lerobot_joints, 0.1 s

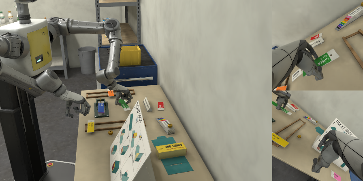R joints 85 96 -127 139 8 -32 87, 474 -329 192, 3 -1 -100, 94 35 2, 28, tips 15 20 122, 17 82 123, 7 47 80, -11 43 71. L joints 88 28 -110 94 -125 76 -46, 583 93 57, 1 2 -100, -81 -59 -2, 19, tips 16 -25 122, 18 -74 124, 7 -47 73, -11 -45 65. Torso joints 843. Base. Camera 1031 -1451 856, -21 89 -40, 98 22 -2
{"right_j1.pos": 85.2, "right_j2.pos": 96.0, "right_j3.pos": -127.4, "right_j4.pos": 138.8, "right_j5.pos": 8.3, "right_j6.pos": -31.9, "right_j7.pos": 86.5, "right_grip.pos": 27, "right_thumb_x.pos": 14.7, "right_thumb_y.pos": 20.4, "right_thumb_z.pos": 122.2, "right_index_x.pos": 16.9, "right_index_y.pos": 81.5, "right_index_z.pos": 123.2, "right_middle_x.pos": 6.8, "right_middle_y.pos": 47.5, "right_middle_z.pos": 80.3, "right_ring_x.pos": -10.7, "right_ring_y.pos": 43.4, "right_ring_z.pos": 70.8, "left_j1.pos": 88.1, "left_j2.pos": 28.1, "left_j3.pos": -110.2, "left_j4.pos": 93.8, "left_j5.pos": -124.8, "left_j6.pos": 76.2, "left_j7.pos": -46.3, "left_grip.pos": 18, "left_thumb_x.pos": 15.6, "left_thumb_y.pos": -25.5, "left_thumb_z.pos": 122.2, "left_index_x.pos": 17.7, "left_index_y.pos": -74.1, "left_index_z.pos": 123.6, "left_middle_x.pos": 6.9, "left_middle_y.pos": -47.2, "left_middle_z.pos": 72.8, "left_ring_x.pos": -10.7, "left_ring_y.pos": -44.7, "left_ring_z.pos": 65.1, "t1.pos": 842.9, "forward.pos": 0.0, "left.pos": 0.0, "turn_left.pos": 0.0}

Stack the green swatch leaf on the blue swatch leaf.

{"right_j1.pos": 85.3, "right_j2.pos": 96.0, "right_j3.pos": -127.3, "right_j4.pos": 138.7, "right_j5.pos": 8.3, "right_j6.pos": -31.9, "right_j7.pos": 86.5, "right_grip.pos": 27, "right_thumb_x.pos": 14.4, "right_thumb_y.pos": 20.4, "right_thumb_z.pos": 122.2, "right_index_x.pos": 16.9, "right_index_y.pos": 81.6, "right_index_z.pos": 123.2, "right_middle_x.pos": 6.8, "right_middle_y.pos": 47.5, "right_middle_z.pos": 80.4, "right_ring_x.pos": -10.3, "right_ring_y.pos": 43.3, "right_ring_z.pos": 71.0, "left_j1.pos": 87.9, "left_j2.pos": 27.2, "left_j3.pos": -107.0, "left_j4.pos": 92.4, "left_j5.pos": -116.7, "left_j6.pos": 84.9, "left_j7.pos": -37.3, "left_grip.pos": 4, "left_thumb_x.pos": 16.1, "left_thumb_y.pos": -36.0, "left_thumb_z.pos": 119.7, "left_index_x.pos": 18.5, "left_index_y.pos": -64.6, "left_index_z.pos": 120.5, "left_middle_x.pos": 6.9, "left_middle_y.pos": -48.2, "left_middle_z.pos": 70.7, "left_ring_x.pos": -10.7, "left_ring_y.pos": -45.6, "left_ring_z.pos": 63.5, "t1.pos": 842.8, "forward.pos": 0.0, "left.pos": 0.1, "turn_left.pos": 0.0}
